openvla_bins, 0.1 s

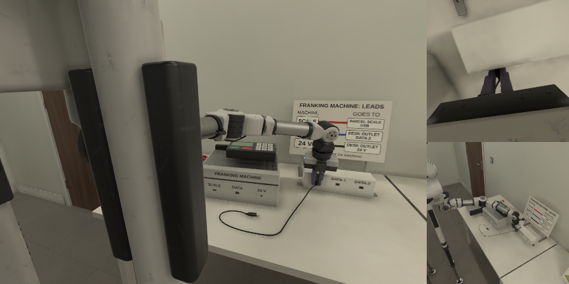R 419 162 814, 8 89 44, 94 9 -34, 11. Base. Camera 455, -2 -96 -30

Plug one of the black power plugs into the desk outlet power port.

128 128 128 128 128 128 1 128 128 128
